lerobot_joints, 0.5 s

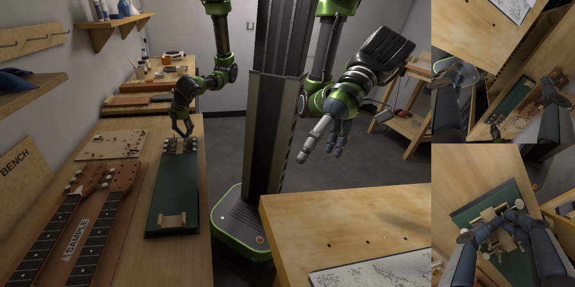R joints -9 -24 125 -35 -98 -107, 301 -239 59, -11 7 -99, -30 95 10, 0, tips 0 -9 145, 12 10 147, -12 5 145. L joints 32 -3 141 40 -92 149, 441 323 273, 27 -9 -96, 91 -31 29, 126, tips 0 75 145, 12 -74 147, -12 -74 147. Torso joints 756. Base. Camera 880 360 557, -67 -49 -56, -58 81 -2
{"right_j1.pos": -8.6, "right_j2.pos": -23.9, "right_j3.pos": 124.8, "right_j4.pos": -35.1, "right_j5.pos": -97.6, "right_j6.pos": -106.5, "right_grip.pos": 0, "right_thumb_x.pos": 0.0, "right_thumb_y.pos": -9.1, "right_thumb_z.pos": 145.4, "right_index_x.pos": 11.5, "right_index_y.pos": 9.7, "right_index_z.pos": 147.0, "right_middle_x.pos": -11.5, "right_middle_y.pos": 4.9, "right_middle_z.pos": 145.3, "left_j1.pos": 31.8, "left_j2.pos": -3.4, "left_j3.pos": 140.7, "left_j4.pos": 40.3, "left_j5.pos": -92.3, "left_j6.pos": 148.5, "left_grip.pos": 100, "left_thumb_x.pos": 0.0, "left_thumb_y.pos": 75.2, "left_thumb_z.pos": 145.4, "left_index_x.pos": 11.5, "left_index_y.pos": -74.1, "left_index_z.pos": 146.5, "left_middle_x.pos": -11.5, "left_middle_y.pos": -74.1, "left_middle_z.pos": 146.5, "t1.pos": 755.8, "forward.pos": 0.0, "left.pos": 0.0, "turn_left.pos": 0.0}

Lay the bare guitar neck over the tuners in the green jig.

{"right_j1.pos": -8.6, "right_j2.pos": -23.9, "right_j3.pos": 124.7, "right_j4.pos": -35.1, "right_j5.pos": -97.6, "right_j6.pos": -106.5, "right_grip.pos": 10, "right_thumb_x.pos": 0.0, "right_thumb_y.pos": -15.1, "right_thumb_z.pos": 145.4, "right_index_x.pos": 11.5, "right_index_y.pos": 14.8, "right_index_z.pos": 146.8, "right_middle_x.pos": -11.5, "right_middle_y.pos": 14.4, "right_middle_z.pos": 146.5, "left_j1.pos": 31.8, "left_j2.pos": -3.4, "left_j3.pos": 140.7, "left_j4.pos": 40.3, "left_j5.pos": -92.3, "left_j6.pos": 148.5, "left_grip.pos": 100, "left_thumb_x.pos": 0.0, "left_thumb_y.pos": 75.2, "left_thumb_z.pos": 145.4, "left_index_x.pos": 11.5, "left_index_y.pos": -74.1, "left_index_z.pos": 146.5, "left_middle_x.pos": -11.5, "left_middle_y.pos": -74.1, "left_middle_z.pos": 146.5, "t1.pos": 755.8, "forward.pos": 0.1, "left.pos": -0.1, "turn_left.pos": 0.0}
